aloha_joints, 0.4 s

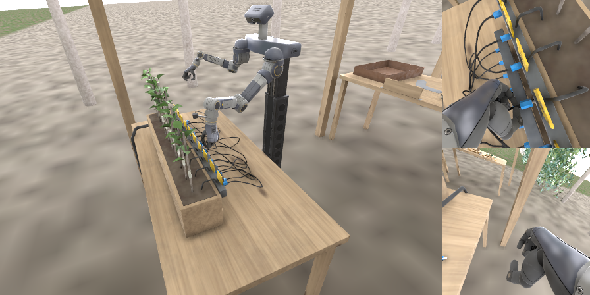R joints 97 63 -64 84 76 -73 1, 424 -544 220, 10 28 -96, 94 -35 0, 16, tips 17 25 106, 17 69 107, 7 44 74, -10 40 66, -21 39 60. L joints 7 58 30 54 -26 -94 73, 626 385 148, 30 -50 -81, 11 -83 55, 0, tips 18 -37 105, 19 -54 107, 6 -43 73, -10 -40 65, -21 -39 59. Torso joints 688. Base. Camera 947 1468 854, -31 -78 -55, -92 39 -5
[0.126, 1.015, 0.531, 0.941, -0.455, -1.648, 1.271, 0.00, 0.018, -0.037, 0.105, 0.019, -0.054, 0.107, 0.006, -0.043, 0.073, -0.010, -0.040, 0.065, -0.021, -0.039, 0.059, 1.698, 1.104, -1.124, 1.459, 1.329, -1.275, 0.019, 0.17, 0.017, 0.025, 0.106, 0.017, 0.069, 0.107, 0.007, 0.044, 0.074, -0.010, 0.040, 0.066, -0.021, 0.039, 0.060, 0.688, 0.000, 0.000, 0.000]

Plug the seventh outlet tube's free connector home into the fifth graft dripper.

[0.135, 1.043, 0.527, 0.886, -0.460, -1.625, 1.287, 0.01, 0.019, -0.044, 0.102, 0.020, -0.048, 0.104, 0.006, -0.043, 0.069, -0.010, -0.041, 0.061, -0.021, -0.040, 0.057, 1.694, 1.105, -1.125, 1.456, 1.328, -1.273, 0.020, 0.17, 0.017, 0.025, 0.106, 0.017, 0.069, 0.108, 0.007, 0.044, 0.074, -0.010, 0.040, 0.066, -0.021, 0.039, 0.060, 0.688, 0.000, 0.000, 0.000]
